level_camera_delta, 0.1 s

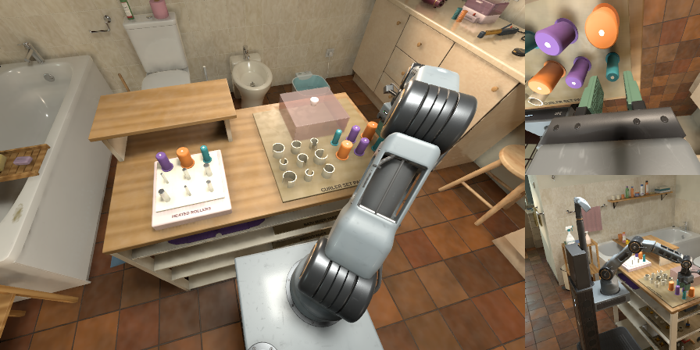R 422 520 546, 0 100 0, 97 1 24, 34. Base. Camera 620, 0 82 57, 100 0 0

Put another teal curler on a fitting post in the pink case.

R500506500500500500500 B500500500
